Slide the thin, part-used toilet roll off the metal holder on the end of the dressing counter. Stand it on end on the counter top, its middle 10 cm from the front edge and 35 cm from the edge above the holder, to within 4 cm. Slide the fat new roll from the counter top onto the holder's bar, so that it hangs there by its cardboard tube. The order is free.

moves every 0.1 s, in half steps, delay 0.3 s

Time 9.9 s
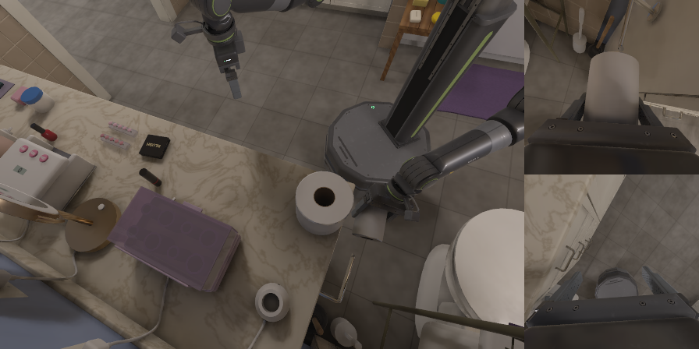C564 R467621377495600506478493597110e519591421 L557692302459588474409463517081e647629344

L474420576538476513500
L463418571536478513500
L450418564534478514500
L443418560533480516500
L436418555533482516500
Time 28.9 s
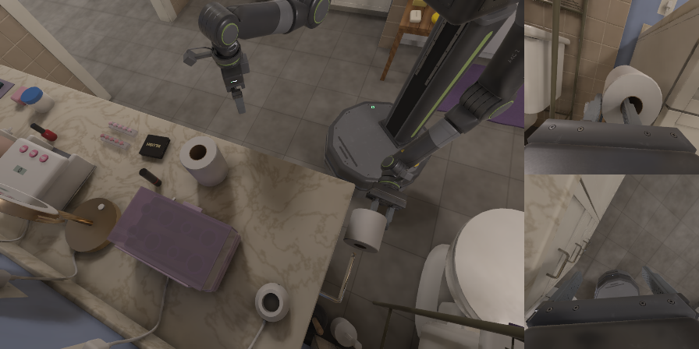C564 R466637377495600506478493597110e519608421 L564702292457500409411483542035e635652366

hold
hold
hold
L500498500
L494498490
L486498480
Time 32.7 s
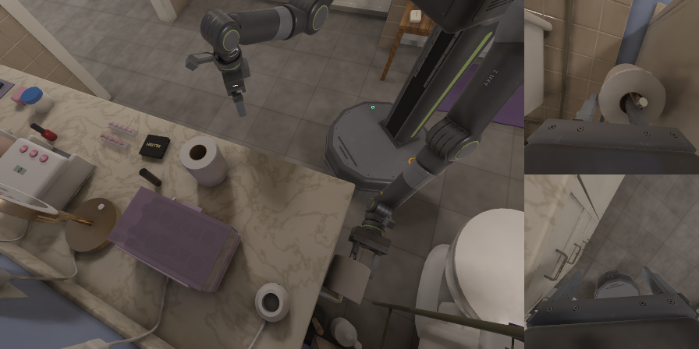C564 R466639377495600506478493597110e519610421 L548708261457500410411483542051e609651340

L533498551
L538496554
L541498553
L535498543
L525498533
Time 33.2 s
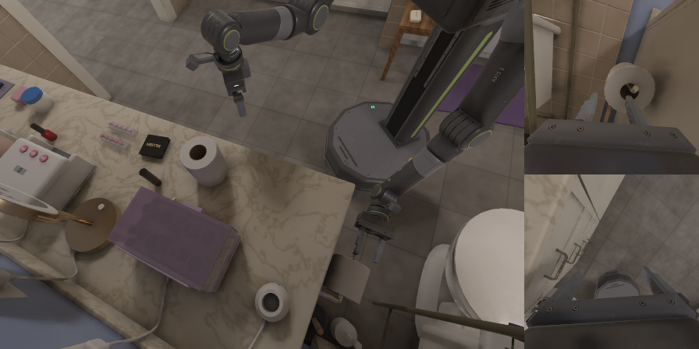C564 R466639377495600506478493597110e519610421 L555708273458500409411483542051e623654350

L514498518
hold
hold
hold
L500496502
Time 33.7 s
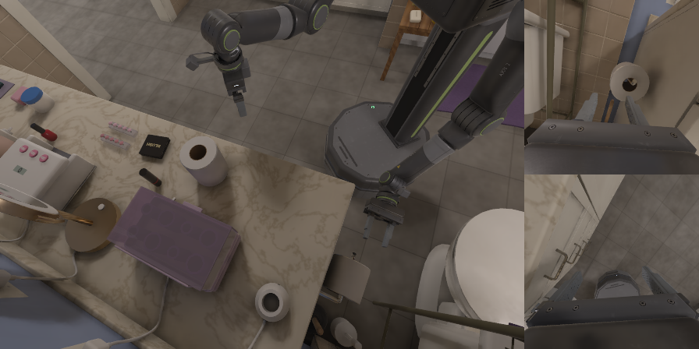C564 R466639377495600506478493597110e519610421 L562708282457500410411483542051e629654356

hold
hold
hold
hold
hold
hold
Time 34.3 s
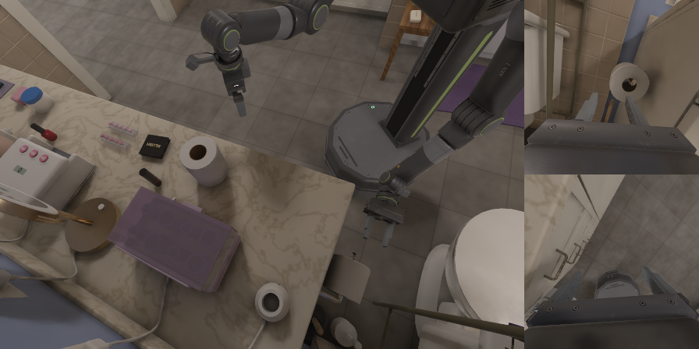C564 R466639377495600506478493597110e519610421 L562708282457500410411483542051e629654356

hold
hold
hold
hold
hold
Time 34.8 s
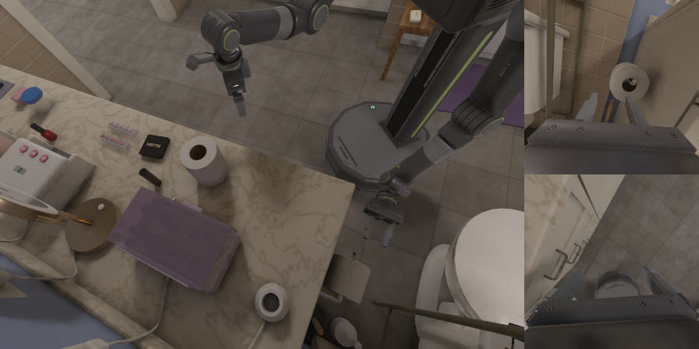C564 R466639377495600506478493597110e519610421 L562708282457500410411483542051e629654356

done
